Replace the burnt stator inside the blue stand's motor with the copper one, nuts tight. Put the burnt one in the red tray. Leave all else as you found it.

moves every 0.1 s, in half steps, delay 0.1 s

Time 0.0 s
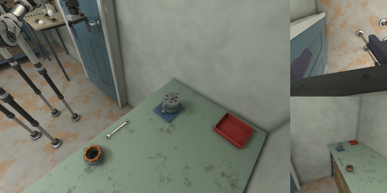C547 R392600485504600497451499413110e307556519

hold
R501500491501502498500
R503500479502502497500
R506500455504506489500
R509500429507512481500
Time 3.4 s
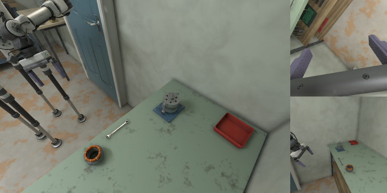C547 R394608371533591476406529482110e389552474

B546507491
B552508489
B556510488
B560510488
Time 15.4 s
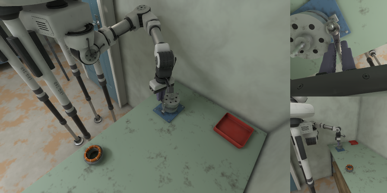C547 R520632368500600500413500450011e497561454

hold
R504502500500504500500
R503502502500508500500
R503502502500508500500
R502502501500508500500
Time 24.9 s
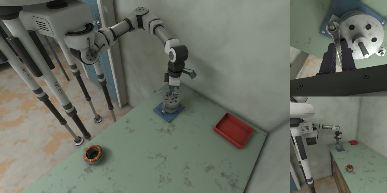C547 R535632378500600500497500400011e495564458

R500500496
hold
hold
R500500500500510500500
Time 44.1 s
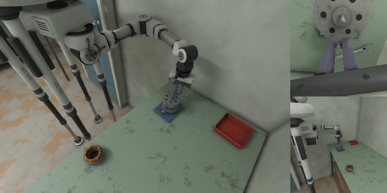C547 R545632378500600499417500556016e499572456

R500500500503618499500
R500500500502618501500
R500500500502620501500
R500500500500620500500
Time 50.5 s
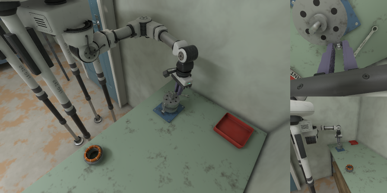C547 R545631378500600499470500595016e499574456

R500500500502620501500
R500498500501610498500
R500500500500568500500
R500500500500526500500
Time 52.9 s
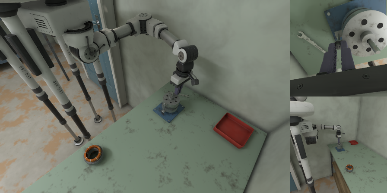C547 R544631378500600501432500427010e499570455

R503500499498380499500
R503500499498380499500
R503500499499380497500e496490502
R503500499499382497500
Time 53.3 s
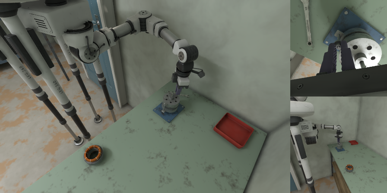C547 R544631378499600500515501401010e499567455

R503500499498382499500
R503498499498380499500
R502498501499380497500
R502498501499390497497
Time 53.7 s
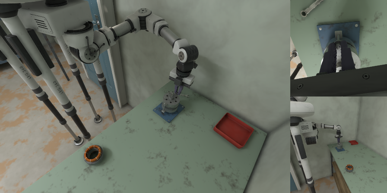C547 R544631378499600500587501450010e498564454

R502498501498430499500
hold
R502498501500496500500
hold
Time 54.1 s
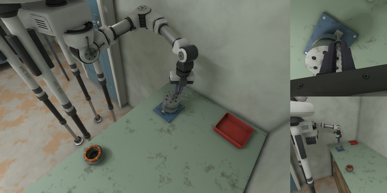C547 R545631378500600500600500501010e498561454

hold
R502498501500502500497
R502498501500502500497
hold
R502498501500500500497
R502498501501500498497
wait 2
R502498501500502500510
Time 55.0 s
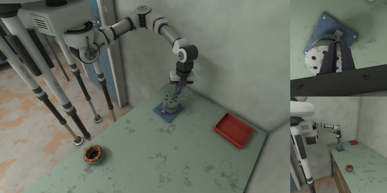C547 R545631378500600500600500502010e498561454

R502500501500512500506e502510501
R502500501500552500500
R502500501501596498500
R500500500503616499500
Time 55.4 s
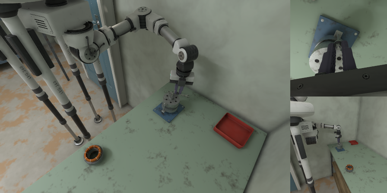C547 R545631378500600500597500475016e498563454

R498500499502620501500
R500500500502620501500e503524502
R500500500500620500500
R500500500500618500500
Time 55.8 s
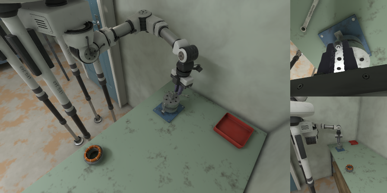C547 R545631378500600500541501409016e499566455

R500500500502618501500
R500500500502620501500
R500500500500620500500
R500500500500618500500
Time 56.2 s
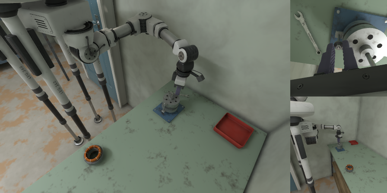C547 R545631378500600500454500411016e499569455

R500500500500618500500
R500500500501620498500e503518499
R500500500503620499500
R500500500502618501500
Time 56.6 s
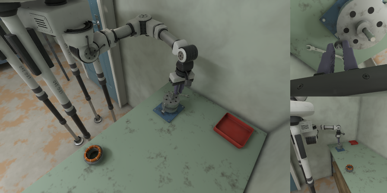C547 R545631378501600500402501481016e499572456

R500502500502618501500
R500500500500620500500
R500500500500620500500e500514500
R500500500502618501500
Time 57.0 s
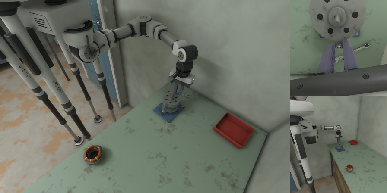C547 R545631378500600499424501565016e499573456

R500500500502618501500
R500498500502620501500
R500500500500620500500
R500500500500618500500
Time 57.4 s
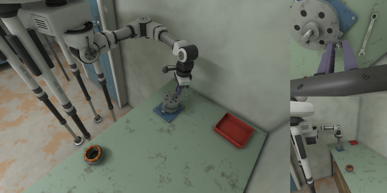C547 R545631378500600500504500600016e499575456

R500500500501610498500
R500500500501570498500e500506500
hold
R500500500502504501500
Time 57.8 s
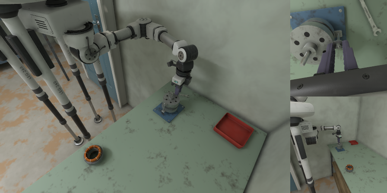C547 R545631378500600499563500578016e499576456

hold
hold
R500500500500498500492
R500500500500490500500
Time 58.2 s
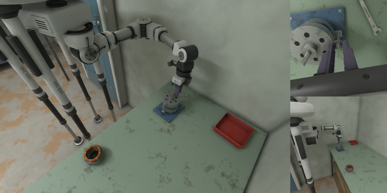C547 R545631378500600500563500578016e499576455

R500500500498448499500
R500500500498404499500
R498500499500386500497
R498500499499382502500e499498502
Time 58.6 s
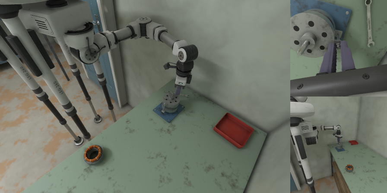C547 R545631378500600500519500598010e499575456

R498500499497380501497
R498500499498380499500
R498500499498382499500
R499500497497382501500
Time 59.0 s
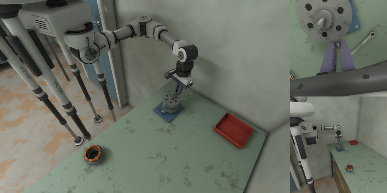C547 R545631378500600500435500576010e499574456

R499500497497382501500e499496502
R499500497498380499500
R499500497498380499500
R501500498498382499500
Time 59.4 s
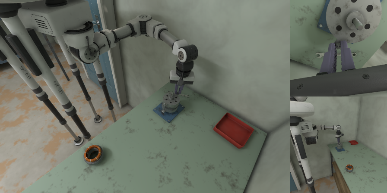C547 R545631378500600501400500497010e499572456

R501500498498382499500
R502500497497380498500e499498502
R502500497497380498500
R502500497498382499500
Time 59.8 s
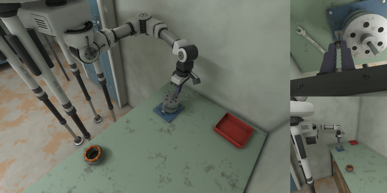C547 R544631378500600500440500420010e499570455

R503500499498382499500
R503500499499380497500
R503500499499380497500
R503500499498382499500
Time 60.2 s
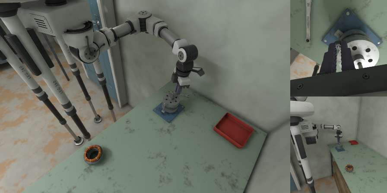C547 R544631378500600500526501403010e499567455

R503500499498382499500
R503500499498380499500
R502500501498380499500
R502500501500390500500
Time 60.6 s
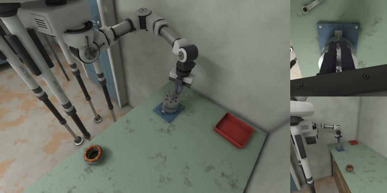C547 R544631378500600500591500460010e498564455

R502500501500432500500
R502500501500474500500
hold
hold
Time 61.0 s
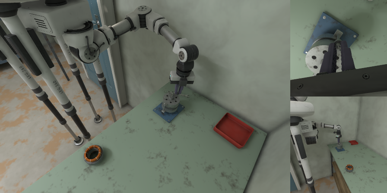C547 R545631378499600500600501501010e498561454

R502500501501502498506
R502500501501512498500
R502500501501554498500e501514503
R500500500500596500500
R500500500502616501500
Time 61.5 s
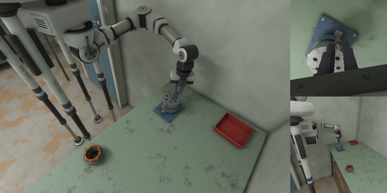C547 R545631378500600500599500484016e498562454

R500500500502618501500
R498500499500618500500
R500500500500620500500e499518506
R500500500501620498500
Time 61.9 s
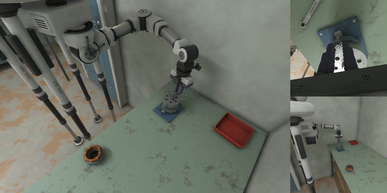C547 R545631378500600500551500414016e498566455

R500500500503618499500
R500500500502618501500
R500500500502620501500e501518503
R500500500500620500500
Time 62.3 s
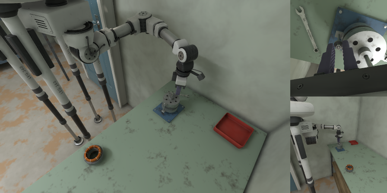C547 R545631378500600500454500411016e499570455

R500502500500618500500
R500500500502618501500
R500500500502620501500
R500500500500620500500
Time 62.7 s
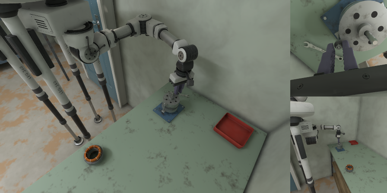C547 R545631378500600500405500470016e499571456

R500500500500618500500
R500500500502618501500e504516498
R500500500503620499500
R500502500500620500500
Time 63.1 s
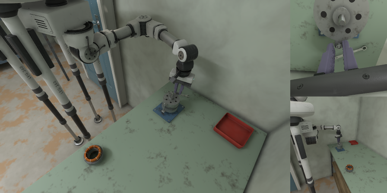C547 R545631378500600500417500556016e499574456

R500500500500618500500
R500500500502618501500
R498500499503620499500
R500500500500620500500e500508500
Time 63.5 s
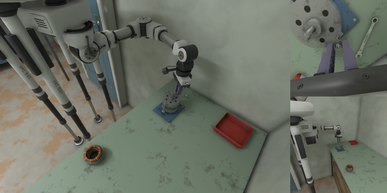C547 R545631378500600500492500600016e499575456

R500500500500610500500
R500500500502568501500
R500500500502526501500
R500500500
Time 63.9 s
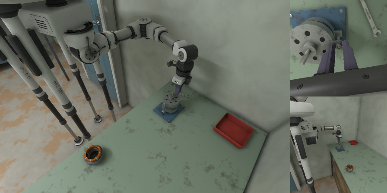C547 R545631378499600500563501578016e499576455

hold
R500500500501498498492
hold
R500500500500490500500
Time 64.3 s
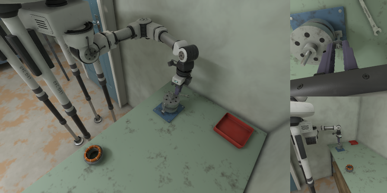C547 R545631378500600500563500577016e499576455

R500500500497452501500
R500500500498410499500
R498500499500390500500e499498502
R498500499500388500500
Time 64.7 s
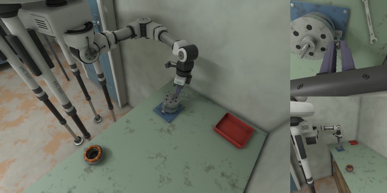C547 R545631378500600500522500598010e499575456

R498500499498388499497
R498500499497388501497
R499500497497388501500
R499500497497386501500
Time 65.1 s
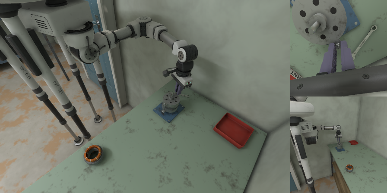C547 R545631378500600500450500587010e499574456

R499500497498386499500
R499500497498388499500e500498500
R499500497498388499500
R501500498498388499500
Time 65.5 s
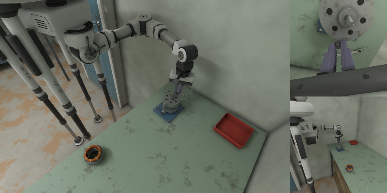C547 R545631378500600501402500520010e499572456

R501500498498388499500
R501500498497386498500
R502500497497386498500
R502500497498388499500
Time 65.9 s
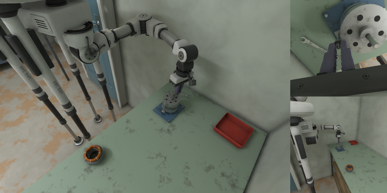C547 R544631378500600501421500439010e499570455

R501500498498388499500
R503500499498386499500
R503500499498386499500e502494497
R503500499499388497500
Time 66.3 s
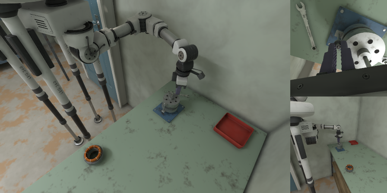C547 R544631378499600500505500400010e499568455

R503500499499388497500
R503500499498386499500
R503500499498386499500
R502500501500388500500
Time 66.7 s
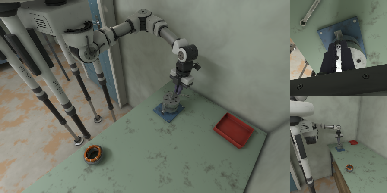C547 R545631378500600500571500430010e498565455

R502498501500388500500
R502498501498394499500
R500500500498434499500
R500500500500478500500
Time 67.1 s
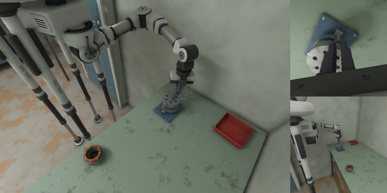C547 R545631378500600500600500505010e498561454

hold
hold
R500500500500500500500
R500496500
R500492500
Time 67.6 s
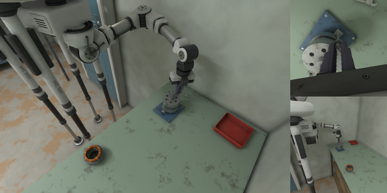C547 R545631378500600500599500515010e498561454

R500490500
R500492500
hold
hold
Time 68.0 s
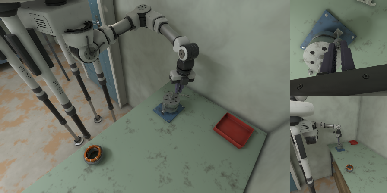C547 R545629378500600500599500515010e498560454

hold
R504488500500510500500
R513480498500522500500
R531490491500548500500
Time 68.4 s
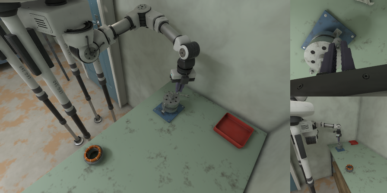C547 R545627378500600500600500510010e498560454

R546508485502572501500
R549520485503588499500e529534471
R545524487501594498500
R542526488500596500500
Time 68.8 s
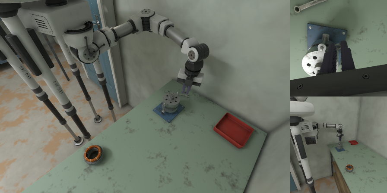C547 R556630375500600500585501448010e504566448

R538526490500596500500
R535528488501598498500
R534528490501598498500
R534530490502596501500
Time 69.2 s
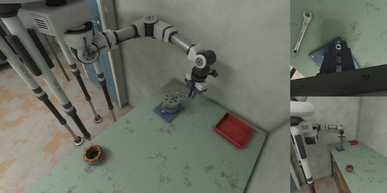C547 R563635373500600500537500407010e507570444

R536532491501596498500
R536534491501596498500
R536536491500596500500
R534544490502592501500
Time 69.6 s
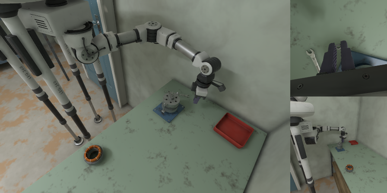C547 R571642370500600500466500406010e511575438

R528550491503582499500
R518544492501556498500
R508534498500528500500
R502518501500512500500
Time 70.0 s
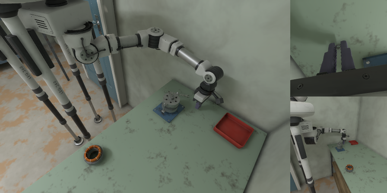C547 R576652369500600501424500434010e513581432

R500506500
hold
hold
R500502500
R500506500
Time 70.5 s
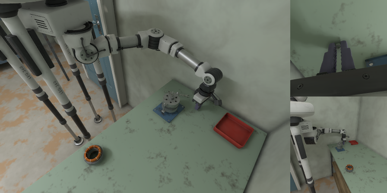C547 R576654369500600500422500437010e513582432

R500508500
R500508500
R499510502497500501500
R499510502
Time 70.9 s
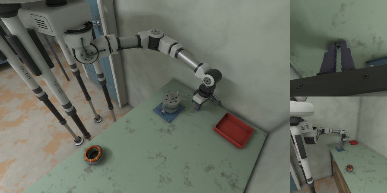C547 R576655369500600500422500437010e513583432

R500512500
R500500500502500501497
hold
hold
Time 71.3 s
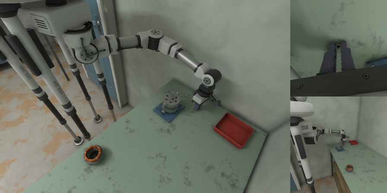C547 R576656369500600500422500437010e513583432

hold
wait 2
R502500501500500500512
hold
R500500500
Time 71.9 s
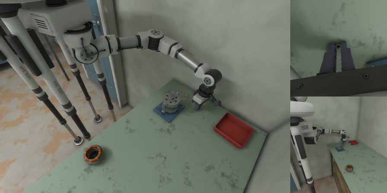C547 R576656369500600500422500437010e513583432

hold
hold
hold
R500492500
R500480500499502497500
